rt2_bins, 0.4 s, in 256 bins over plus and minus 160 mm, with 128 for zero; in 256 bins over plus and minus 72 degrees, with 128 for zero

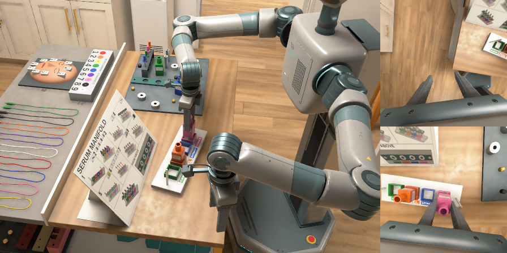R 525 -26 111, 0 0 -100, -49 -87 0, 40. L 554 520 277, 0 0 -100, 0 -100 0, 71. Base. Camera 754 1086 1181, -15 -71 -69, -98 19 2

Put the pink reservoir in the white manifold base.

0 128 128 113 127 128 128 188 128 128 128 128 128 128 114 128 128 128
